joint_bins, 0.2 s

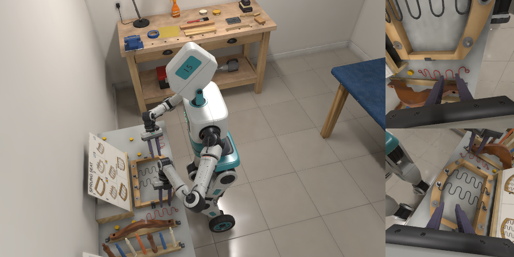R joints 32 27 -42 120 -117 92 -47, 360 -11 92, -1 52 -85, 94 31 18, 35. L joints 67 60 -89 132 -128 104 -12, 354 326 68, 16 40 -90, -98 -7 -21, 35. Torso joints 344. Base. Camera 282 1168 1568, -10 -67 -74, -98 20 -6

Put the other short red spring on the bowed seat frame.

130 139 133 125 145 130 101 70 122 131 124 122 118 117 122 69 128 128 128 128
